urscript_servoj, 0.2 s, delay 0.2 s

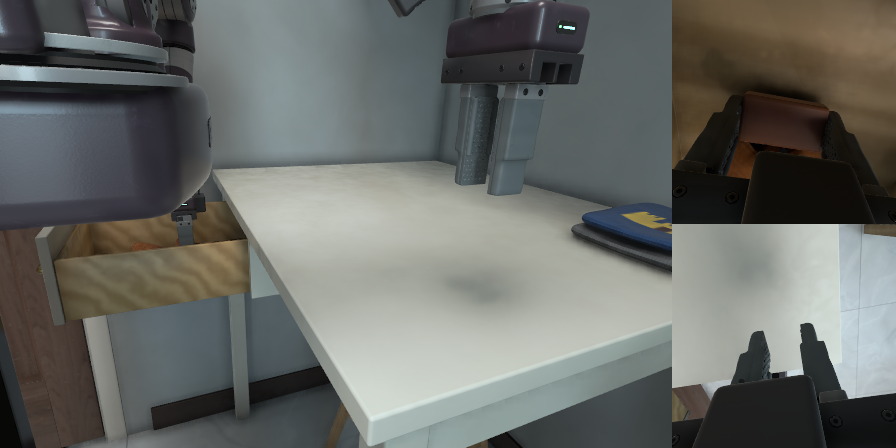R joints 3 6 29 116 0 30 -2, 359 -205 914, 0 -1 -100, -1 -100 1, 30. L joints 71 48 49 98 -1 -14 -71, 137 412 644, 0 -1 -100, -1 -100 1, 70. Torso joints 662. Base. Camera 106 -453 975, 39 86 -32, 91 -40 3
servoj([0.0544, 0.0965, 0.5042, 2.0187, -0.0075, 0.5193, -0.0379]) # right
rq_move(175) # right
servoj([1.2420, 0.8376, 0.8470, 1.7135, -0.0098, -0.2519, -1.2445]) # left
rq_move(66) # left
set_torso([0.662])
set_base([0.000, 0.000, 0.0000])

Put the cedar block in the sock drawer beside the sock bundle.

servoj([0.0531, 0.0972, 0.5041, 2.0181, -0.0091, 0.5198, -0.0353]) # right
servoj([1.2396, 0.8965, 0.8501, 1.6610, -0.0104, -0.2635, -1.2420]) # left
rq_move(73) # left
set_base([0.000, 0.000, -0.0001])
